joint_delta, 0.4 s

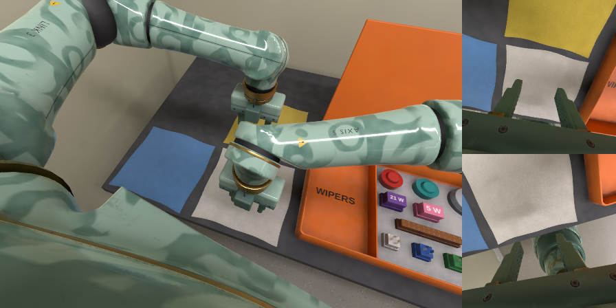R joints 93 -6 -109 106 -123 87 -97, 277 82 154, 1 0 -100, 8 -100 0, 52. L joints 92 36 -103 103 112 -92 103, 450 152 176, -1 0 -100, 14 -99 0, 52. Torso joints 392. Base. Head 29 57. Camera 110 34 615, 47 26 -84, 48 -88 0

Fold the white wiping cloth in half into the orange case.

R500468498476510496465500 L468453495462468523513500 B500500500 E500500
